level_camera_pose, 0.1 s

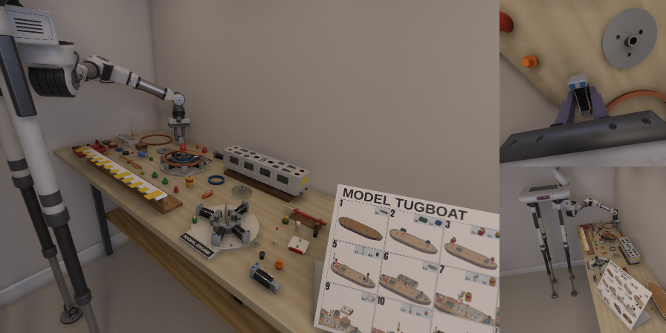R -363 459 1319, 1 100 0, -87 1 -49, 27. Base. Camera 501, 3 41 91, 100 -8 0
R409615580501600500413501451027 B500500500

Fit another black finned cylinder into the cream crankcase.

R409607580500600500413500451018
